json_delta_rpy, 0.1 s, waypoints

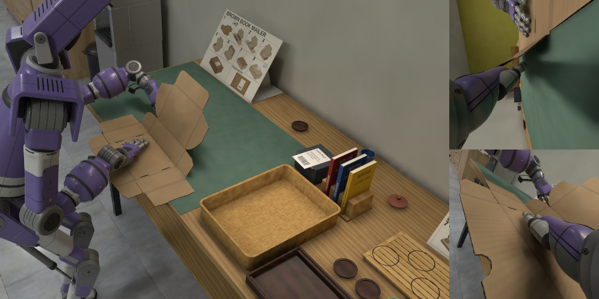R 308 63 761, 18 25 -95, 56 77 31, 30, tips 55 104 75, 27 143 97, 5 154 102, -17 145 97. L 524 272 848, 78 -25 -57, 22 97 -12, 28, tips 56 -104 74, 26 -141 101, 3 -153 99, -17 -145 97. Base. Camera 144 -1343 1894, 28 74 -60, 94 -33 4

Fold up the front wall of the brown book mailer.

{"right": {"position": {"x": -0.1, "y": -1.7, "z": -3.9}, "rotation": {"roll": -1.4, "pitch": 1.1, "yaw": 0.4}, "grip": 0.16, "index": {"index_x": -1.1, "index_y": -1.8, "index_z": 2.1}, "middle": {"middle_x": 0.0, "middle_y": -6.0, "middle_z": 7.0}, "ring": {"ring_x": -0.2, "ring_y": -0.7, "ring_z": 0.6}}, "left": {"position": {"x": -13.9, "y": -12.1, "z": 29.7}, "rotation": {"roll": 10.6, "pitch": -12.8, "yaw": -9.3}, "grip": 0.30, "thumb": {"thumb_x": -0.2, "thumb_y": 0.0, "thumb_z": 0.6}, "index": {"index_x": 0.4, "index_y": -2.9, "index_z": -3.8}, "middle": {"middle_x": 1.1, "middle_y": -3.3, "middle_z": -3.7}, "ring": {"ring_x": 0.0, "ring_y": 0.4, "ring_z": 1.2}}, "base": {"forward": 0.5, "left": 0.5, "turn_left": 0.0}}
